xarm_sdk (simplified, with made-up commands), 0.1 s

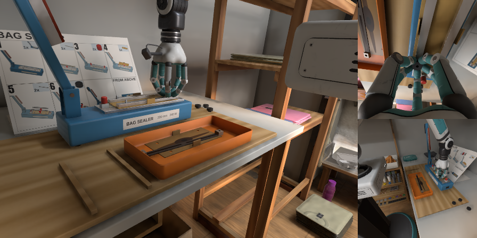R 580 83 111, -1 0 -100, 75 -66 0, 18, tips 0 -17 145, 16 -5 145, 10 14 145, -10 13 145, -17 -6 145. Base. Camera 33 494 264, 72 -61 -33, -63 -78 6
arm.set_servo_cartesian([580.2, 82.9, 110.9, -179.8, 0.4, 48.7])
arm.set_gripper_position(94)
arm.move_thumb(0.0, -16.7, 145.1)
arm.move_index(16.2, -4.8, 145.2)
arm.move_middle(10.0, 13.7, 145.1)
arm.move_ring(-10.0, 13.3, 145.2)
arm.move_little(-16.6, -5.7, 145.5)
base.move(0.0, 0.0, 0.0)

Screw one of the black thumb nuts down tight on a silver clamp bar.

arm.set_servo_cartesian([579.7, 82.8, 112.8, -179.8, 0.0, 21.7])
arm.set_gripper_position(15)
arm.move_thumb(0.0, -2.2, 136.4)
arm.move_index(-4.8, -0.6, 131.2)
arm.move_middle(-4.7, -2.6, 131.1)
arm.move_ring(2.2, -4.4, 131.3)
arm.move_little(6.0, 1.4, 130.6)
base.move(-0.1, 0.1, 0.0)
